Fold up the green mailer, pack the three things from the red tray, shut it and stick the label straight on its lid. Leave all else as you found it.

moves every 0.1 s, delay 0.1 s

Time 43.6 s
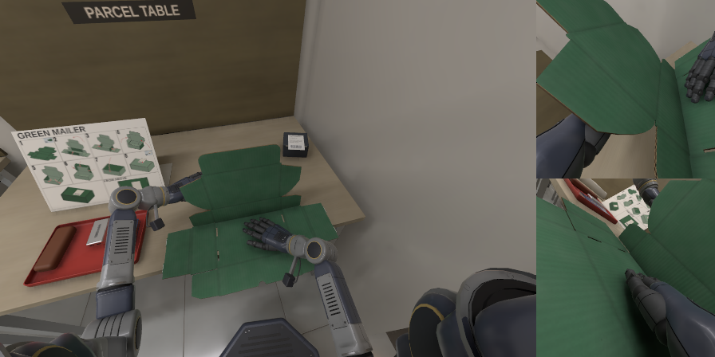C548 R499668321476595518421470554029t555604574i527643598m504653602r482644598l460623585e547633225 L442641356531591528430541442032t561399574i527356597m504347602r483355597l460377585e420627258 E494547

Rm497482516 L469508519498497500500t498498500e483487515
Ri501493506r501496505 L458501501499498501500t496498500e485491504
Ri501493506r500496504 L452496489t495498500
Ri501494505 L451494485t499500500
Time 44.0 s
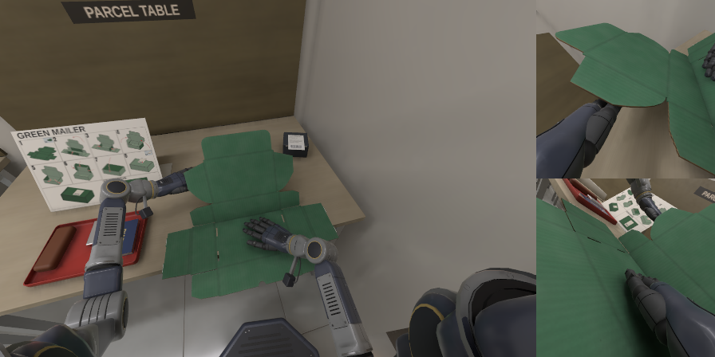C548 R499668321476595518421470554029t555604574i527642599m504653602r482644599l460623585e547633225 L425642359530592527431540439030t558397574i527356597m504347602r483355597l460377585e413622261 E494547

Ri501495504 L450494484t499499500
Ri501496503r501497503 L450495483t499500500
Ri501497501 L450494483
Ri501498500m497483515r501498503 L454494485
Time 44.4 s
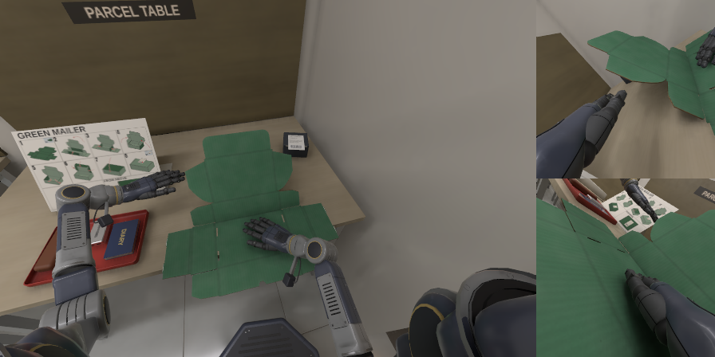C548 R500668321476595518421470554030t555604574i527643598m504653602r482644598l460623585e547633225 L402640351530591527432540439029t555396574i527356597m504347602r483355597l460377585e405617261 E494547

Ri501498500r501498503 L473496491
Ri501496502
Rm498482517r501498502 L501500500
Ri501497502
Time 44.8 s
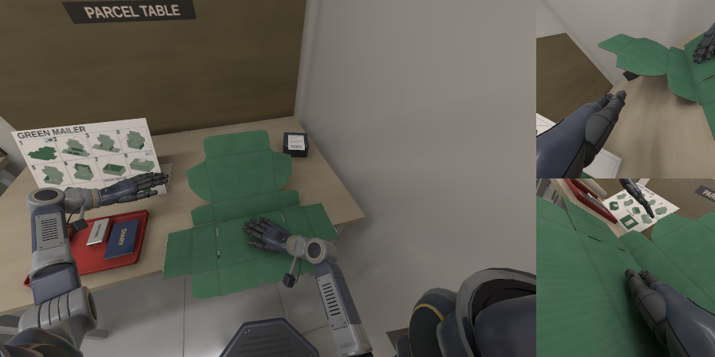C548 R500668321477596518421471554030t555604574i527643595m504655600r482646597l460623585e547632225 L395639349530592527431540439029t555396574i527356597m504347602r483355597l460377585e402615261 E494547

Rm498481518
Ri500497504m498480519r501496504
Rr501495505
Lt503501500
Ri500497504m498481518 Lt522518508i498503503m500502501r500501501
